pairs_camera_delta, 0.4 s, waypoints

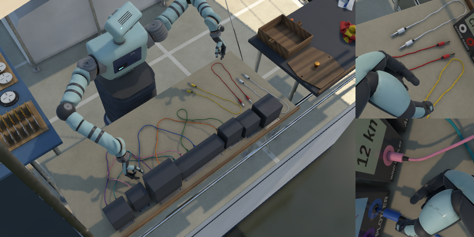R -193 285 1695, 88 41 25, -48 75 45, 18, tips 13 17 105, 13 61 105, 6 36 62. L 234 -348 1887, -18 98 -3, -67 -15 -72, 18, tips 13 -18 104, 13 -61 105, 5 -36 63. Base. Camera 1628, -3 -54 -84

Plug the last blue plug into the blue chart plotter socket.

R: position x=-2 y=-2 z=+1 rotation rx=-0.1 ry=+1.1 rz=+0.8 grip=+1 thumb thumb_x=+0 thumb_y=+0 thumb_z=+0 middle middle_x=+0 middle_y=+0 middle_z=-1 | L: position x=+1 y=+1 z=+0 rotation rx=+0.0 ry=-0.1 rz=+0.0 grip=-1 thumb thumb_x=+0 thumb_y=+0 thumb_z=+0 index index_x=+0 index_y=+0 index_z=+0 middle middle_x=+0 middle_y=+0 middle_z=+0 | base forward=+0 left=+0 turn_left=+0.0
